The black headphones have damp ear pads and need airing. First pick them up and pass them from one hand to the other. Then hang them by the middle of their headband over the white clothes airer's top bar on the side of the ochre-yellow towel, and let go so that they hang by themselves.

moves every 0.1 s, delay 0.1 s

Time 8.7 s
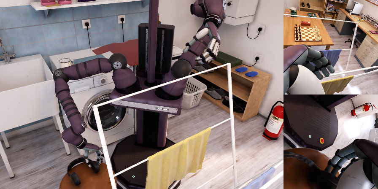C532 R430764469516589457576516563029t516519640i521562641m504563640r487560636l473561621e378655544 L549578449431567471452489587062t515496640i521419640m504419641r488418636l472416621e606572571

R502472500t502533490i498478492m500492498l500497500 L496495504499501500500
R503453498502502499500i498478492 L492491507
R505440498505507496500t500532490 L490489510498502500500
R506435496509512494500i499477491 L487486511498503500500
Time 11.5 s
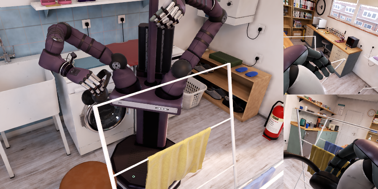C532 R453623457560580506566456439027t514519640i520561641m504562640r488559636l473558621e390588557 L512552472424561477481513597062t515496640i521419640m504419641r488418636l472416621e607570567

R514430491516519489500 L475499510494507500500
R513431491516518489500 L475500509494507501500
R513433492516518489500 L475500509495507501500e500497493
R513435492516518489500 L476501508495507500500
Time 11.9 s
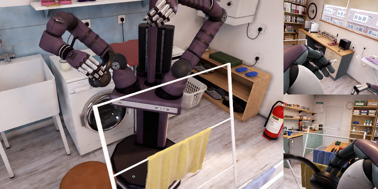C532 R458598454571570506544462419027t513519640i520560641m504562640r488560636l473558621e402573561 L502551475422560479489520597062t515496640i521419640m504419641r488418636l472416621e606569565

R513437492516518489500 L476502508495507500500
R512439491515518490500 L476503507495507500500
R511441492515518490500 L477503507495506501500
R510443492516519490500t504533490r501493497 L478503507496505500500
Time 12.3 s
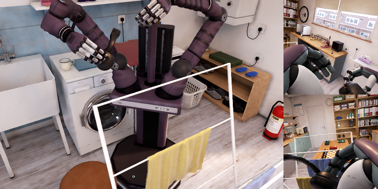C532 R462578451579561502523473406027t513519639i520560641m504562640r488560637l473558621e414564564 L494552477421559482497525597062t515496640i521419640m504419641r488418636l472416621e606567563

R509445492516519489500 L480503506496504500500
R508455493513516491500 L485502505497504500500
R505471495 L491501503
R503486498504505497500
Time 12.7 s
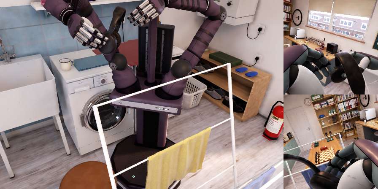C532 R465561448585553495502487401027t513519640i520560641m504562640r488560636l473558621e421560565 L488553479420558483501529596062t515496640i521419640m504419641r488418636l472416621e604566562

hold
R501498501501500499500
hold
hold
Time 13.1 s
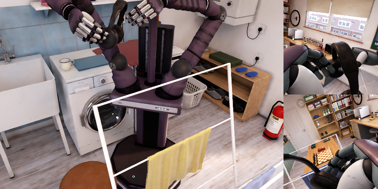C532 R466559448585552494500489401027t513519640i520560641m504562640r488560636l473558621e421560565 L488553479420558484502530595062t515496640i521419640m504419641r488418636l472416621e604566562

hold
Rt505534490m501493497r500494498 L489512499501498504500
L478524499502497508500
L468534499502497510500
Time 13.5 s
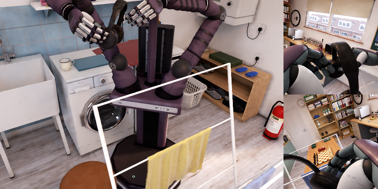C532 R466559448585552494500489401027t514519640i520561641m504562640r487560636l473558621e421560565 L486554479419556483501529596062t515496640i521419640m504419641r488418636l472416621e604566563

L465534499502498509500
L468530499
L473523500
L482515500
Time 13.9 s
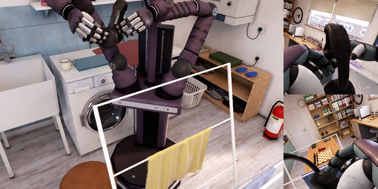C532 R466559448585552494500489401027t514519640i520561641m504562640r487560636l473558621e421560565 L474565478415550482496527596062t515496640i521419640m504419641r488418636l472416621e591563572

hold
hold
hold
hold
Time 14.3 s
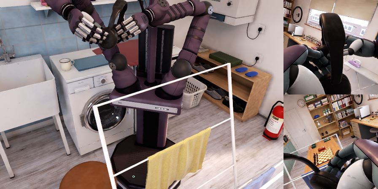C532 R466559448585552494500489401027t514519640i520561641m504562640r487560636l473558621e421560565 L472567478415549483496527596062t515496640i521419640m504419641r488418636l472416621e588563574

Lt500495500i500505500m500505500r500505500l500505500
hold
R500499500501500500500 Li500505500m500505500r500505500l500505500
Li500505500m500505500r500505500l500505500
Lt500499500i500505500m500505500r500505500l500505500
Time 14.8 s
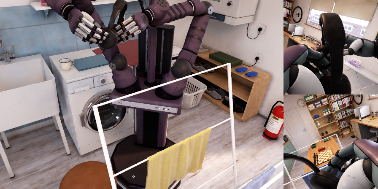C532 R466559448585552494500489401027t514519640i520561641m504562640r487560636l473558621e422560564 L472567478415549483496527596050t515491640i521426640m504426641r488425636l473423621e588563574

Lt500498500i500505500m500505500r500505500l500505500
Lt500497500i500505500m500505500r500505500l500505500
Lt500497500i500505500m500505500r500505500l500505500
Lt500496500i500505500m500505500r500505500l500505500
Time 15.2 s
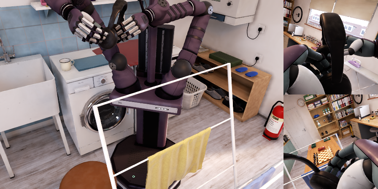C532 R466559448585552495500490401027t514519640i520561641m504562640r487560636l473558621e422560564 L472567478415549483496527596041t515489640i521433640m504433641r488432636l473430621e588563574

Lt500496500i500505500m500505500r500505500l500505500
Lt499500500i500505500m500505500r500505500l500505500
Lt500501500i500505500m500505500r500505500l500505500
Rt506533490m500493497 Li500505500m500505500r500505500l500505500
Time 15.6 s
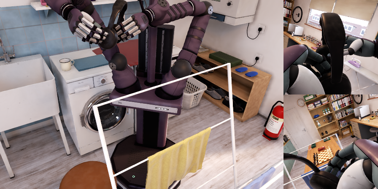C532 R466559448585552494500490401027t514519640i520561641m504562640r487560636l473558621e422559564 L472567478415549483496527596034t515488640i521439641m504439641r488439636l473436621e588563574

Li500505500m500505500r500505500l500505500
Li500499500m500506500r500505500l500505500
Lt500485498i500505498m500502498r500502499l500504500
R501499500 Lt501472494i499512495m500505496r500504498
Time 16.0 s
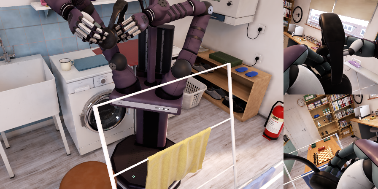C532 R466559448585552495500489401027t515519640i520560641m504562640r487560636l473558621e422560564 L472567478415549483496527596031t515488640i521442640m504443641r487442637l473443621e588563574

Lt502463490i499517493m500508495r501505498
Lt502465491
Lt502465491i498519493m501511496r501506498l500502500
hold
hold
Lt502464490
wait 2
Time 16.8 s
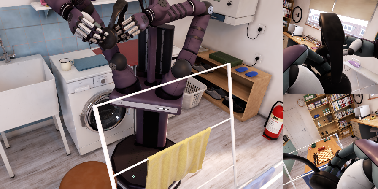C532 R466559448585552495500489401027t515519640i520561641m504562640r487560636l473558621e422559564 L472567478415549483496527596028t516485639i521443641m504442641r488442636l473446621e588563574

Rt502518496i500489496m500496498r500497499
Rt500500499i500499500m500499500r500499500
Rt500498500i500502500m500502500r500502500l500502500
Rt500497500i499504500m500504500r500504500l500505500
Rt501492500i500512499m500511500r500513500l500513500
Rt501487500i500517499m500515501r501512500l500520500
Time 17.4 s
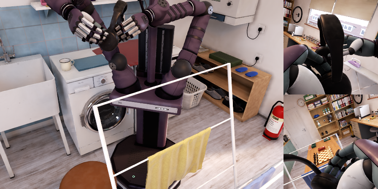C532 R466559448586552495500490401039t514514640i520567641m504568640r487566636l473565621e422559564 L472567478415549483496527596028t518485639i520442641m504443641r488443636l473446621e588563574

Rt500491500i501512499m500510500r501512500l500515500 Lt499465490i499520491
Rm500504500r500507500l500509500
Rt500501500
Ri500499500 Lt498465491
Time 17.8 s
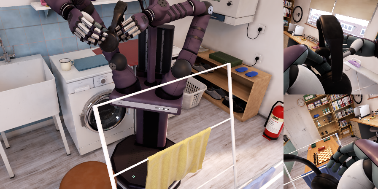C532 R466559448586552495500490401058t515505640i521579640m504578640r487579636l473582621e422559564 L472567478415549483496527596028t518485639i520442641m504443641r488443636l473446621e588563573

hold
hold
Lt497465490
hold
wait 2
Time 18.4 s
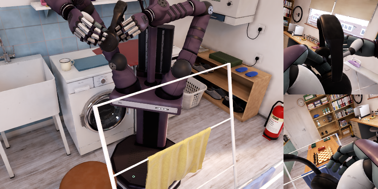C532 R466559448586552495500490401057t515506640i521578640m504578640r487579636l473582621e422559564 L472567478415549483496527596028t517485639i520442641m504443641r488443636l473446621e588563573

hold
R502499501
Lt496465491
hold
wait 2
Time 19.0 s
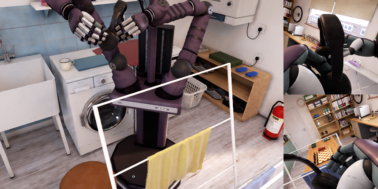C532 R466559448586552495500490401057t515506640i521578640m504578640r487579636l473582621e422559564 L472567478415549483496527596028t516486640i520442641m504443641r488443636l473446621e588563573

R483491504
R465482509
R448478516e491505502
R441480522e487508504 L502498499
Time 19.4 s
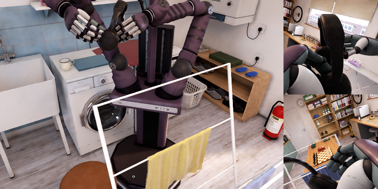C532 R458555450585552494500490401057t515506640i521578640m504578640r487579636l473582621e421560564 L472567478415549483496527596028t516486640i520442641m504443641r488443636l473446621e588563573

R441488528 L509496490501496498500
R443496532 L517493477503492496500
R451505534500500500500 L526489463504487494500
R461510532 L533487452505485493500e500488473
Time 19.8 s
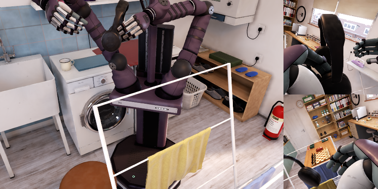C532 R439553459586551494499490401057t515506640i521578640m504578640r487579636l473582621e415564568 L476566473418553479491524596028t516486640i520442641m504443641r488443636l473446621e589561570

R475510523 L537487444506483492500e496487470
L537489440506483492500e492486468
R497502505 L537493438506482492500e487485467
L535498437506481492500
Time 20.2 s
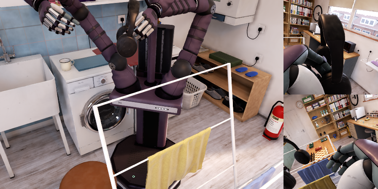C532 R433556465586551494499490401057t515506640i521578640m504578640r487579636l473582621e412567573 L487563454427561468475519595028t515486640i520442641m504443641r488443636l473446621e587557560

L533506438507480492500
L530516440507480491500
L525530446507480491500
L518543454506480491500
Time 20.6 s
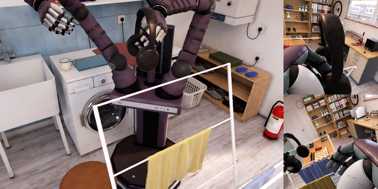C532 R433556465586551494500490401057t515506640i521578640m504578640r487579636l473582621e412567573 L497567435441571460457515589028t515486640i520442641m504443641r488443636l473446621e582553548

L511555466505482492500
L505563478503486493500
L502568489500491495500
L500569497497496496500
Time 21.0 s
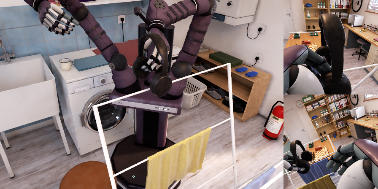C532 R433556464586551494500490401057t515506640i521578640m504578640r487579636l473582621e412567573 L500586425455577455444515581028t515486640i520442641m504443641r487442636l473446621e580551536

L501565502496498497500
L500555504496500497500
L501537504
L501519503
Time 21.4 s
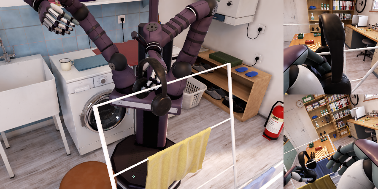C532 R433556465586551494500490401057t515506640i521578640m504578640r487579636l473582621e412567573 L500605425458577451443519580028t515486640i520442641m504443641r487442636l473446621e580551533

L501506502499500500500
hold
hold
hold
L503511498
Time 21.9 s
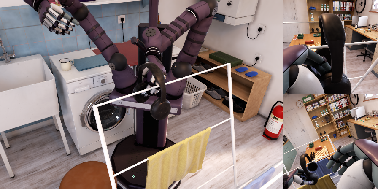C532 R433556465586551494500490401057t515506640i521578640m504578640r487579636l473582621e412567573 L500607425458576451443520580028t515486640i520442641m504443641r487442636l473446621e580551532

L505523495499499500500
L506532491499498500500
L507532490
L506527491
